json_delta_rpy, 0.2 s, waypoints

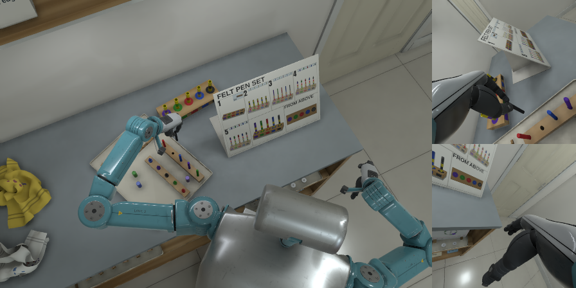R 463 -193 137, 0 0 -100, 100 0 0, 96, tips 15 -12 123, 21 106 124, 4 106 125. L 374 474 151, 4 -1 -100, -95 32 -4, 0, tips 15 -38 124, 16 -57 125, 7 -44 67. Base. Camera -74 121 1384, 35 15 -93, 40 -92 0

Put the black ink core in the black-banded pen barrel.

{"right": {"position": {"x": 0.4, "y": 0.1, "z": -0.2}}, "left": {"position": {"x": 50.8, "y": -4.3, "z": 22.0}, "rotation": {"roll": 0.0, "pitch": 0.0, "yaw": -1.5}, "thumb": {"thumb_x": 0.9, "thumb_y": -6.5, "thumb_z": -1.9}, "index": {"index_x": 0.9, "index_y": 5.9, "index_z": -1.9}, "middle": {"middle_x": 0.0, "middle_y": 0.0, "middle_z": -3.0}}}
